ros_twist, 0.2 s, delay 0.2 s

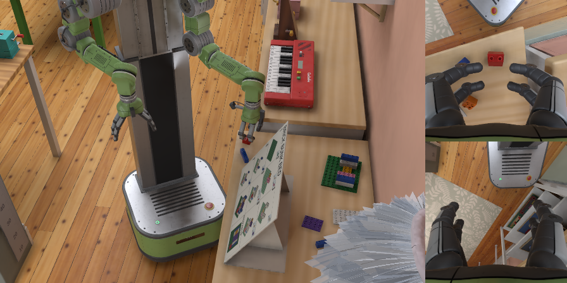R 158 -166 842, 0 0 -100, 0 100 0, 126, tips 18 -74 147, 18 74 147, -18 74 147, -18 -74 147. L 268 268 763, 0 0 -100, -69 73 0, 41, tips 19 28 131, 18 -29 130, -18 -28 131, -18 28 131. Base. Camera 1611 -382 2109, -69 25 -68, 36 93 -2

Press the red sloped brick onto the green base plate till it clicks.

right_twist: {linear: {x: 0.000, y: 0.000, z: 0.000}, angular: {x: 0.00, y: 0.00, z: 0.00}}
right_gripper: {position: 0.126}
right_thumb: {thumb_x: 0.000, thumb_y: 0.000, thumb_z: 0.000}
right_index: {index_x: 0.000, index_y: 0.000, index_z: 0.000}
right_middle: {middle_x: 0.000, middle_y: 0.000, middle_z: 0.000}
right_ring: {ring_x: 0.000, ring_y: 0.000, ring_z: 0.000}
left_twist: {linear: {x: -0.002, y: 0.003, z: -0.057}, angular: {x: 0.00, y: 0.00, z: 0.00}}
left_gripper: {position: 0.040}
left_thumb: {thumb_x: 0.000, thumb_y: -0.010, thumb_z: 0.000}
left_index: {index_x: 0.000, index_y: 0.005, index_z: 0.000}
left_middle: {middle_x: 0.000, middle_y: 0.007, middle_z: 0.000}
left_ring: {ring_x: 0.000, ring_y: -0.007, ring_z: 0.000}
cmd_vel: {linear: {x: 0.000, y: 0.000}, angular: {z: 0.00}}
